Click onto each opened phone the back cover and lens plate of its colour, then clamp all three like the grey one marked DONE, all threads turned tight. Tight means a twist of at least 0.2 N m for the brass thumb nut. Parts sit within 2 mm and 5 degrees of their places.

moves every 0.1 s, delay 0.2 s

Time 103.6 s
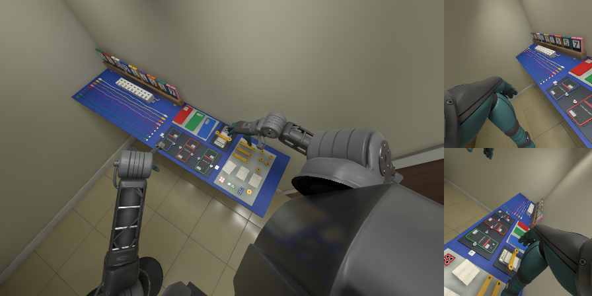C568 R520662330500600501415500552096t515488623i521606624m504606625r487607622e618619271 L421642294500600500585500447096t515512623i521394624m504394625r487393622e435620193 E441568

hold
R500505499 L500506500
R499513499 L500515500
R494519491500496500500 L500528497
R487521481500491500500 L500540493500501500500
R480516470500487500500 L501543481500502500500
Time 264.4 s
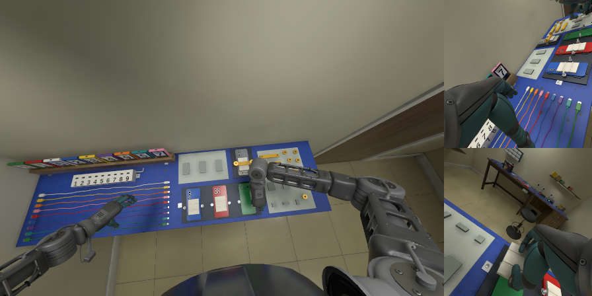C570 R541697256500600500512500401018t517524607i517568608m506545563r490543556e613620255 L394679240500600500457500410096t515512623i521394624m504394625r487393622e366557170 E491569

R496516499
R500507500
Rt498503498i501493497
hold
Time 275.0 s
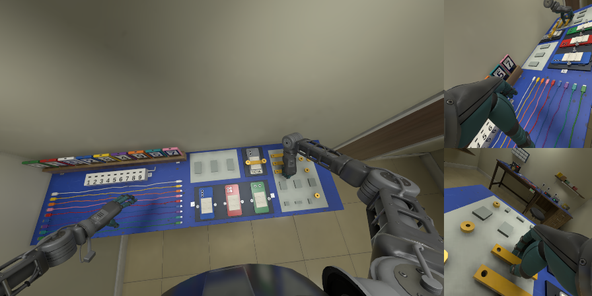C569 R592712297500600500510500401018t515530625i524562626m506562626r490540566e618612259 L394678244500600500456500410096t515512623i521394624m504394625r487393622e365556175 E491569

Rt501511497i499493498m499494498r500500497
hold
Rr500500497
hold
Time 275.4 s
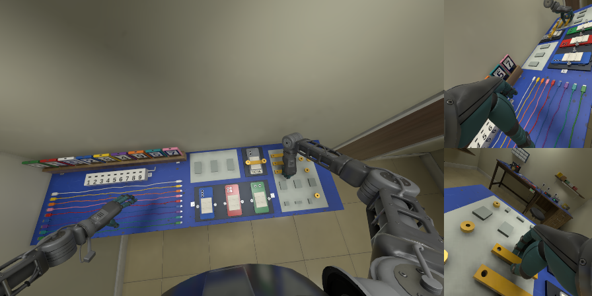C569 R592712297500600500510500401016t515532624i524562626m507562625r490540562e618612259 L394678244500600500456500410096t515512623i521394624m504394625r487393622e365556175 E491569

R500497500r500501497
R500491500
R499483500
R498475499r500501499
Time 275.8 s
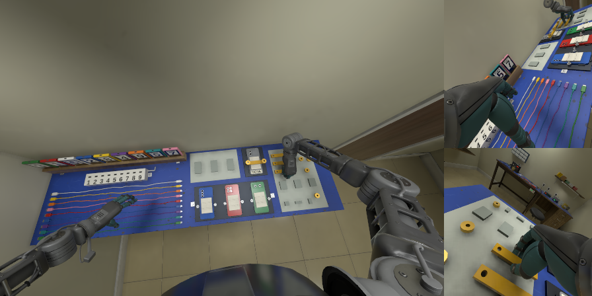C569 R592712297500600500510500401016t515531624i524562625m506562625r490540559e618612259 L394678244500600500456500410096t515512623i521394624m504394625r487393622e365556175 E491569

R492469496e514484498
R483466493e512484498
R471473488r500501499e506492499
R459486483e498502501
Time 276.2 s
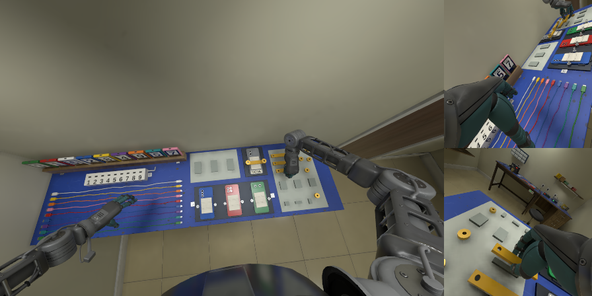C569 R590702296500600500510500401016t515531624i524562625m506562625r490542557e622607258 L394678244501600500456500410096t515512623i521394624m504394625r487393622e365556175 E491569

R452496480
R449499479
R448500478
R448500478
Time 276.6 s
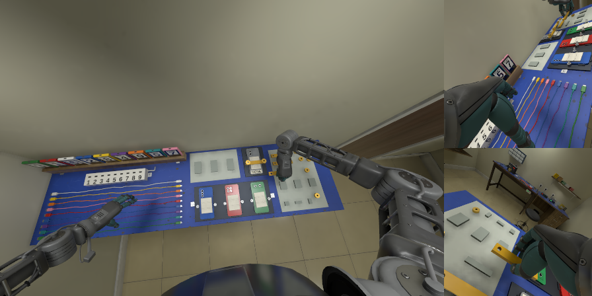C569 R575695290501600500510500401016t515531624i524562625m506562625r490543556e622606259 L394677244500600500456500410096t515512623i521394624m504394625r487393622e365556175 E491569

R449500478
R449500478
R448500478
R448500479500500501500
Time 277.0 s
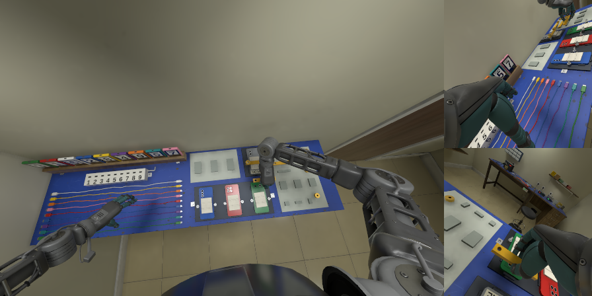C569 R553695281501600500510500401016t515531624i524562625m506562625r490543556e614614261 L394677244500600500456500410096t515512623i521394624m504394625r487393622e365556175 E491569

R449500479e469515508
R449500478
R449499479
R448499478
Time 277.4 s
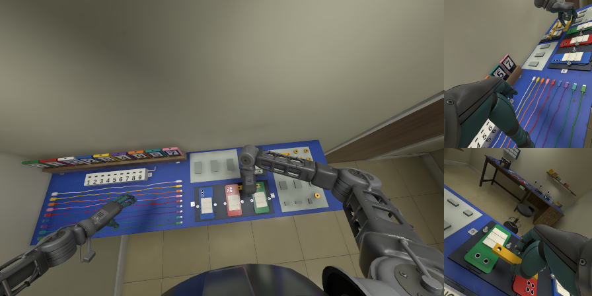C569 R531695272500600500510500401016t515531624i524562625m506562625r490543556e602621264 L394677244500600500456500410096t515512623i521394624m504394625r487393622e365556175 E491569

R449500478500499500500
R449500478
R449500479
R449499479
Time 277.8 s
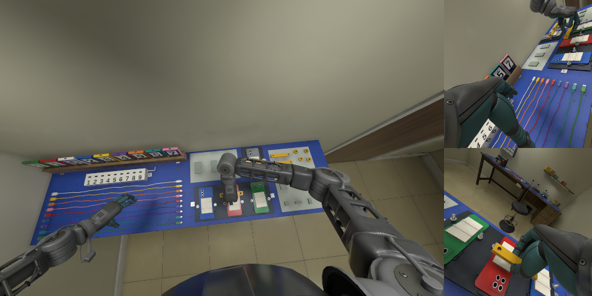C569 R509695263500600500511500401016t515531624i524562625m506562625r490543556e586628266 L394678244500600500456500410096t515512623i521394624m504394625r487393622e365556175 E491569

R453503480
R459511482
R471517487
R483518493
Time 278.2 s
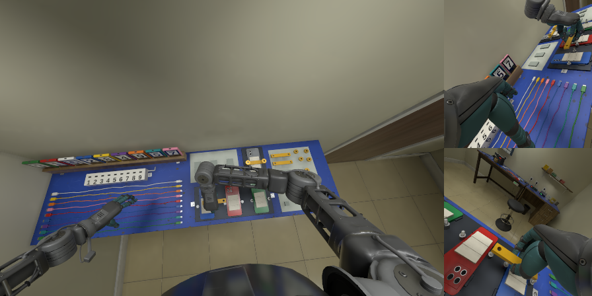C569 R488695254500600500511500401016t515531624i524562625m506562625r490543556e567632265 L394678244500600500456500410096t515512623i521394624m504394625r487393622e365556175 E491569

R493514498
hold
R500502500
hold
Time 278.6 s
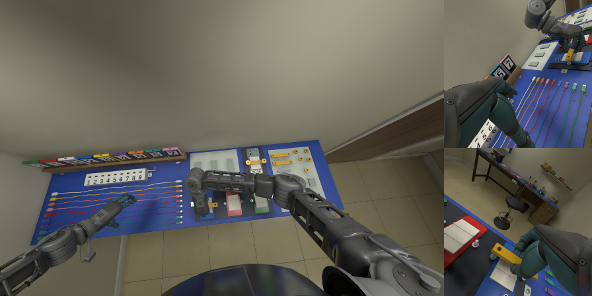C569 R479702251500600500511500401016t515531624i524562625m506562625r490543556e557634262 L394678244500600500456500410096t515512623i521394624m504394625r487393622e365556175 E491569

hold
R501501501
R501503502
R500504502
R500505500t500511497m500494497
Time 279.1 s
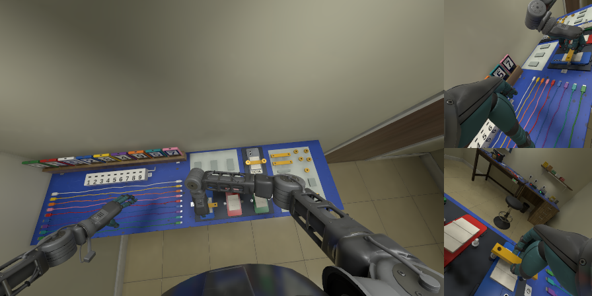C569 R479703251500600500511500401016t515531624i524562625m506562625r490543556e557634262 L394678244500600500456500410096t515512623i521394624m504394625r487393622e365556175 E491569

R500506500
R500507500
R500507500
R500507500t500508498i499495499m500496499
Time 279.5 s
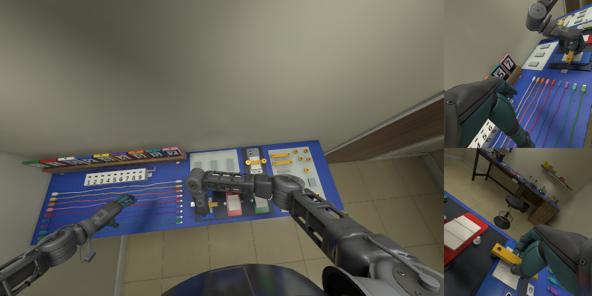C569 R480705251500600500511500401016t515531624i524562625m506562625r490543556e557634261 L394678244500600500456500410096t515512623i521394624m504394625r487393622e365556175 E491569

Rt500503499i500498499m500498499
Rt500499500i500501500m500501500
Rt500497500i500504500m500503500
Rt500495500i500506500m500505500
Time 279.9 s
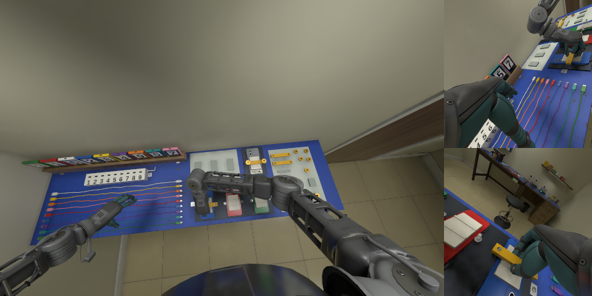C569 R480708251500600500511500401016t515531624i524562626m506562625r490543556e556634261 L394678244500600500456500410096t515512623i521394624m504394625r487393622e365556175 E491569

Rt500494500i500507500m500506500r500498504
Rt500497500m500504500r500499505
Ri500502500r500500506
Rr500499506
